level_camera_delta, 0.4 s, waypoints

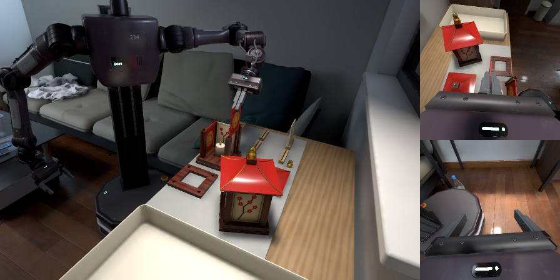R -669 815 931, 77 57 -27, -32 0 -95, 110. L 108 327 805, -34 67 -66, -89 0 45, 2. Base. Camera 1338, 3 50 87, 100 -5 0

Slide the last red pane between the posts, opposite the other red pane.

R500500500 L501547500500500500498 B500500500
